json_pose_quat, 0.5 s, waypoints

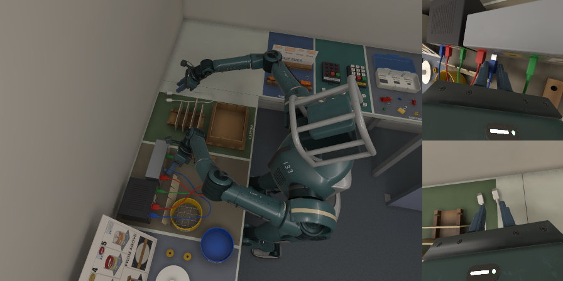R 614 -443 69, 67 7 -74, 11 -99 0, 31. L 559 13 54, 45 50 -74, -3 -82 -57, 18. Base. Camera 354 507 1221, 4 -50 -87, -99 -15 4
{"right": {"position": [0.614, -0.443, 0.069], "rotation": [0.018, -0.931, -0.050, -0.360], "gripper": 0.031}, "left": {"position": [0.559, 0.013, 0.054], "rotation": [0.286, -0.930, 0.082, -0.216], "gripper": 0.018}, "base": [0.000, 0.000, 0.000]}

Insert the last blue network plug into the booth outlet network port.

{"left": {"position": [0.576, 0.013, 0.055], "rotation": [0.286, -0.930, 0.083, -0.216], "gripper": 0.000}}
